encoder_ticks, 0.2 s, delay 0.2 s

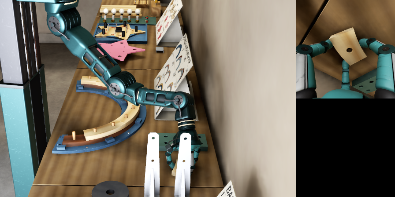R joints 25 48 51 -28 -70 -134, 597 -292 868, -1 -1 -100, -38 93 0, 64, tips 0 -39 152, 37 22 152, -34 20 152. Torso joints 659. Base. Camera 635 -1575 1788, -12 88 -45, 99 15 2
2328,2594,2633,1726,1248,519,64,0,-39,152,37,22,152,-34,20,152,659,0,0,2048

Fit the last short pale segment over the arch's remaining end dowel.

2328,2590,2640,1727,1246,518,49,0,-34,151,26,15,149,-27,16,151,680,0,0,2048
